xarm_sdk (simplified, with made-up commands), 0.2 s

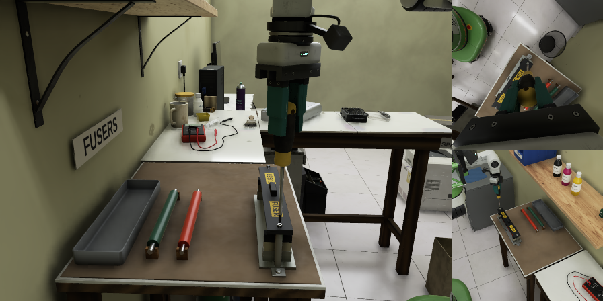R 647 304 258, 1 0 -100, 67 74 1, 31. Base. Camera 698 876 398, 7 -95 -31, -100 -7 0
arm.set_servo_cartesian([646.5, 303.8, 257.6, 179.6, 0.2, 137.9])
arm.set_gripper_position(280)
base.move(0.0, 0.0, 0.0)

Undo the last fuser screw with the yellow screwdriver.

arm.set_servo_cartesian([646.6, 304.0, 257.7, 179.7, -0.1, 108.4])
arm.set_gripper_position(195)
